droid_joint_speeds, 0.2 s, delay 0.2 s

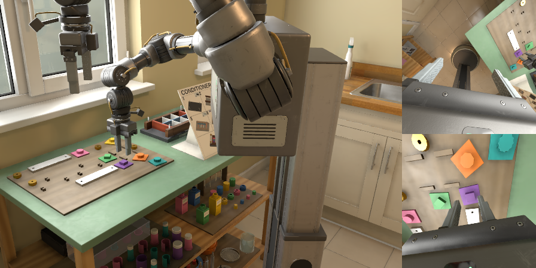R joints 73 55 -97 103 -72 -14 81, 448 -392 70, 0 -1 -100, -82 57 0, 39. L joints 150 -3 -135 104 -29 49 -161, 456 36 451, 0 0 -100, 0 -100 0, 110. Torso joints 871. Base. Camera 195 936 693, -3 -92 -38, -100 2 2

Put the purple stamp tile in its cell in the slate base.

[-0.01, -0.03, 0.00, -0.03, 0.00, 0.00, 0.00, 0.65, 0.00, 0.01, -0.01, 0.00, 0.00, 0.00, -0.01, 0.00, 0.000, 0.000, 0.000, 0.00]
